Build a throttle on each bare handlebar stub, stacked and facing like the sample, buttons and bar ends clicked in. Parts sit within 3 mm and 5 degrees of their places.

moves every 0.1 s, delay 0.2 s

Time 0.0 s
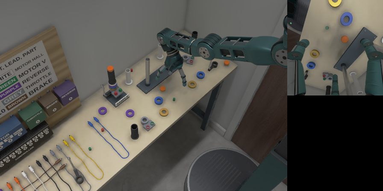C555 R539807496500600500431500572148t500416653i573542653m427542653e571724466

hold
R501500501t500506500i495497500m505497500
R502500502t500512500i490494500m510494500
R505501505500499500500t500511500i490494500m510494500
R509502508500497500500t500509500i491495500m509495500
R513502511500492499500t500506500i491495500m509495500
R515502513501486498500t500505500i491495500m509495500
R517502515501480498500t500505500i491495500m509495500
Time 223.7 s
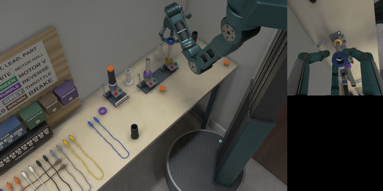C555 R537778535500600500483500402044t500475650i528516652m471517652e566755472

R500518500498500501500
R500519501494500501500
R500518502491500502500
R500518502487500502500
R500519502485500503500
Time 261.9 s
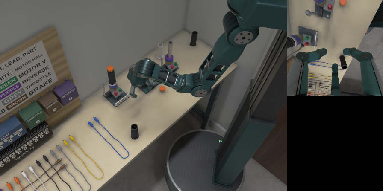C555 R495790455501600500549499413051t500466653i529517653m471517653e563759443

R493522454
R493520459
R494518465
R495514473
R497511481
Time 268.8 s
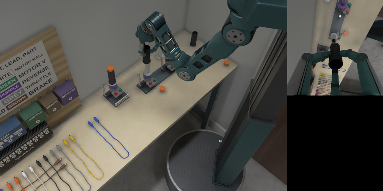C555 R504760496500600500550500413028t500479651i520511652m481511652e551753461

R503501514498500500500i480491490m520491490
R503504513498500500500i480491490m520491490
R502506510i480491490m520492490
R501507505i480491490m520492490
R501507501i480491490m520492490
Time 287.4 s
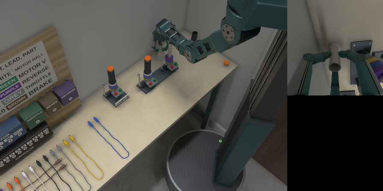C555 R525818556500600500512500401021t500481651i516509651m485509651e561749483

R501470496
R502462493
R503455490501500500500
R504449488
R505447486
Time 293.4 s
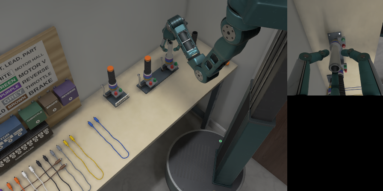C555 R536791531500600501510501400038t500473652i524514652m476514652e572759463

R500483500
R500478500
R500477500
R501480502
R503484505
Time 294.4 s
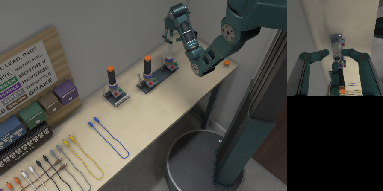C555 R539776536501600502510502401039t500472652i524514653m476514653e569756471

R528517536506503495500t500497500i502501500m498501500
R529523534507503494500t500494500i506503500m495503500
R529526534507503494500t500494500
R529527533507503494500
R529527533507503494500
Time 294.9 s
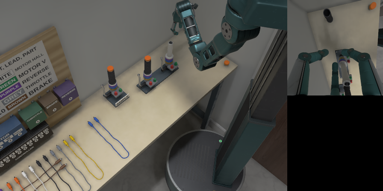C555 R554782555510599511506510401044t500469653i526515653m474515653e571755476

R529527532506503495500
R528526531506502495500
R525523528506502496500
R521520524505502497500
R516517518503501498500
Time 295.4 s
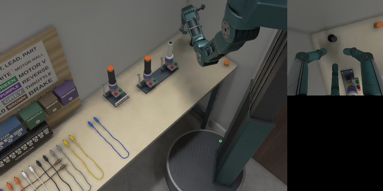C555 R570796573521596519502519402052t500466653i530517653m471517653e575753481

R511513512502500498500
R506508507
R503504503
hold
hold
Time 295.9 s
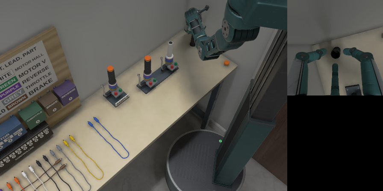C555 R578804582525594523501524403052t500466653i530517653m471517653e576750487

hold
hold
hold
R500502500
R499505500
R499510500500500501500
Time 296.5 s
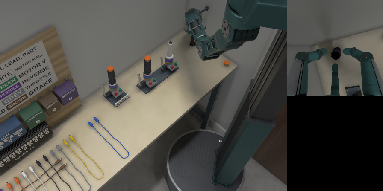C555 R578805583525594524501524403052t500466653i530517653m471517653e576750487

R500516500
R501521500
R500524500
R499523500
R499519500t500503500i497498500m503498500
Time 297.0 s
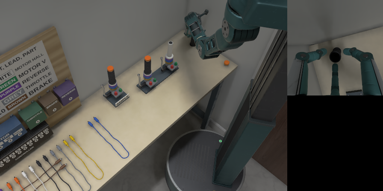C555 R578813583524594523501524403052t500466653i530517653m471517653e576749488

R500513500t500509500i493496500m508495500
R500507500t500512500i489494500m511494500
Ri492496500m507496500
Rt500505498i493496497m507496497
Rt500509496i488493494m513493494
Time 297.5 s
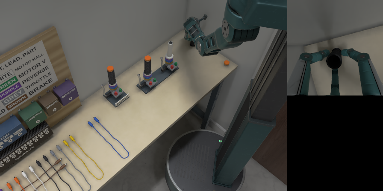C555 R578820583524594523501524403034t500475653i522513653m478512653e576747491

Rt500514493i481489490m519489489
Rt500514494m519489490
hold
hold
R500498500
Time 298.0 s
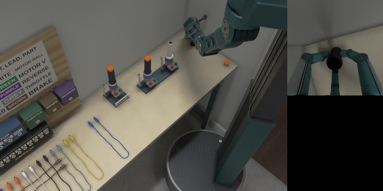C555 R578820583524594524501524403029t500478651i520512652m480511652e576747491

R500496500
R499491499
R497485497
R492479493
R487476487499500500500
R480471483499500501500
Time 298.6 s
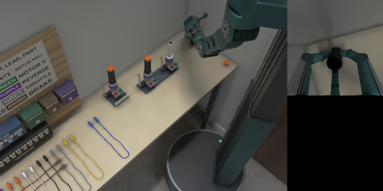C555 R577816582524594524501524403029t500478651i520512652m480511652e576749489

R475467479498500501500
R473465476497500501500
R471466475497501502500
R470465475497501502500
R470466475497501502500
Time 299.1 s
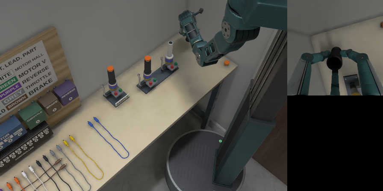C555 R566801573523595522501522402029t500478651i520512652m480511652e573753480

R470466474497501502500
R470466473
R470465474498500501500
R470466474498500502500
R470466474498501502500
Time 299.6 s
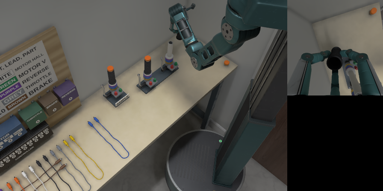C555 R550782558519596518499519402029t500478651i520512652m480511652e568754476

R471467473
R475472474499501501500
R480478476
R485485479499500501500
R490490483
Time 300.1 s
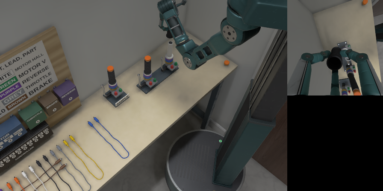C555 R535765544517597516498517401029t500478651i520512652m480511652e558751476

R494494490
R497497495499501500500
hold
hold
hold
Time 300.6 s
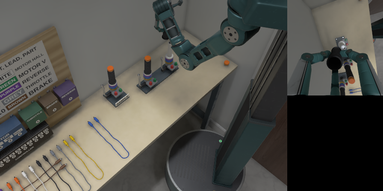C555 R530760536516598516498516401029t500478651i520512652m480511652e555751475

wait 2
R501500499
R503500497
R509501493501500499500
R513503490
R514506489501499499500
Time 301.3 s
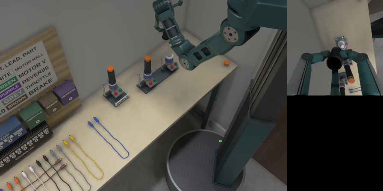C555 R530760536516598515497516401029t500478651i520512652m480511652e555751474

R512509491501500499500
R507510495
R502509499
R500509501
R500511500
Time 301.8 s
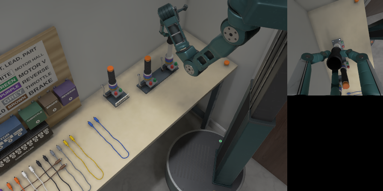C555 R536764531517597517498518402029t500478651i520512652m480511652e560755469

R500517499
R500523499
R500530500
R500535500
R500534500
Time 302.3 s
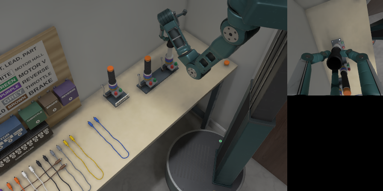C555 R536772531518597517498517402029t500478651i520512652m480511652e564757465

R500529500
R500522500
R500515500
R500508500
R500504500
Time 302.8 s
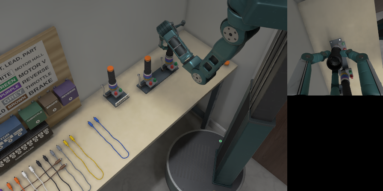C555 R536788531518597517498517402029t500478651i520512652m480511652e569759460

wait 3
Rt500506498i490495496m510495496
Rt500499500i499500500m501500500
Ri501500500m499500500
Rt500499500i501501500m499501500
Rt500498500i501501500m499501500
Rt500498500i502501500m498501500
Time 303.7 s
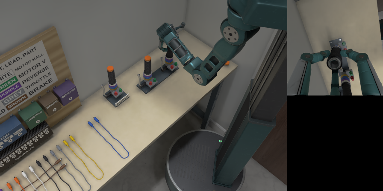C555 R536790531517597517498518402033t500476652i522513652m479512653e569759460

Rt500493500i506503500m494503499
Ri505503500
Rm495503500
hold
hold
Rt500499501
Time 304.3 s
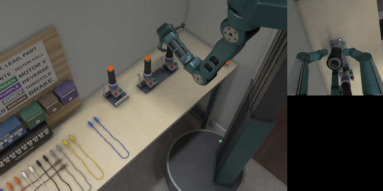C555 R536790531517597517498518402047t500469652i527516652m472516652e569759460

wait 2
R500498500
R500495500
R500489500
R500483500
R500477500
R500474500t500501500i499500500m501500500
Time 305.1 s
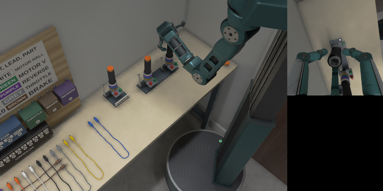C555 R536787531517597517498518402048t500468653i528516652m472516652e569759460

R502476500
R506480500
R516485501500503500500
R526491501500506501500
R536500502501513503500
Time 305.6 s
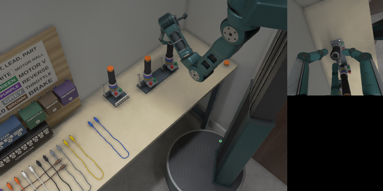C555 R538775531517597517497518402047t500469653i527516652m472516652e566758463

R542508503501519505500
R544516504501523505500
R543521504500525505500
R542525505500525505500
R541527505501525504500
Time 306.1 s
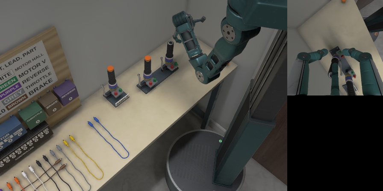C555 R559778533514598513466517408046t500469653i527516652m473516652e573760462

R540528504501526504500
R539527505500526504500
R540528505500525504500
R540528505500525504500
R540528504500526504500
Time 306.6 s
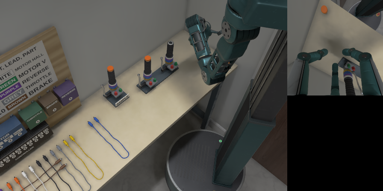C555 R581793535510599507426512434046t500469653i527516652m473516652e579761460

R540527505500526503500
R540527505500526503500
R539528505499526503500
R539528505499525503500
R538527505499524503500
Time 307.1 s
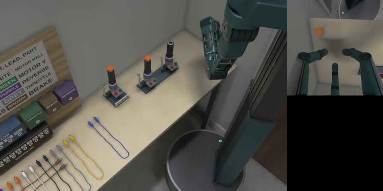C555 R602809538504600503403505477046t500469653i527516652m473516652e584760465

R535525504499520502500
R530522504499514501500
R523518503500508500500
R516514502
R508509500500501500500
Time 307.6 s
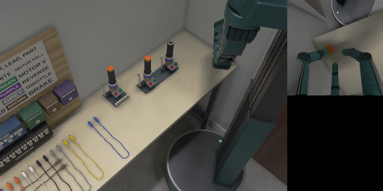C555 R621822540500600500401500513046t500469653i527516652m473516652e591755477

R504504500
hold
hold
hold
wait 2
R500501500
